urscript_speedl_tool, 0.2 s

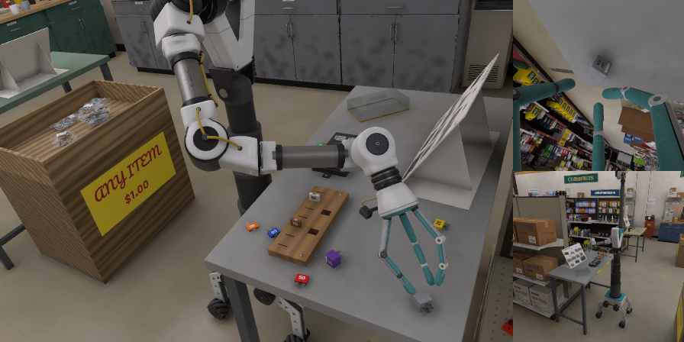R 248 692 565, 25 71 -66, 94 0 35, 34, tips 0 -45 199, 11 7 200, -11 7 200. Base. Camera 1636, -8 55 83, 99 15 0

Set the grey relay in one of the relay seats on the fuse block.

speedl(in_tool([0.046, 0.012, 0.076, 0.11, -0.05, 0.14]), a=5)
rq_move(205)
set_thumb([0.000, 0.000, 0.000])
set_index([0.000, 0.000, 0.000])
set_middle([0.000, 0.000, 0.000])
set_base([0.000, 0.000, 0.00])
